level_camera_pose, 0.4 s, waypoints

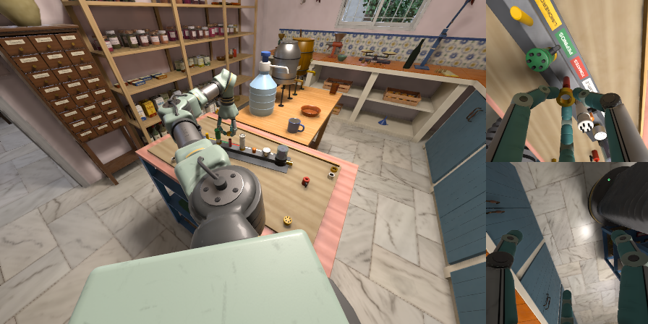R 436 310 -392, 0 100 0, -18 0 98, 142, tips 0 -82 147, 71 41 147, -71 41 147. L -68 446 699, 1 100 0, 39 0 92, 24, tips 0 19 146, 19 -11 146, -17 -10 146. Base. Head 80 43. Camera 578, 0 68 73, 100 0 0
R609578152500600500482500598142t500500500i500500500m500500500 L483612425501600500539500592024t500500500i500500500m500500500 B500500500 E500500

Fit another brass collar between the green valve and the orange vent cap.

R609577152 L483617425501600500539500592009t500495498i493505497m507504497
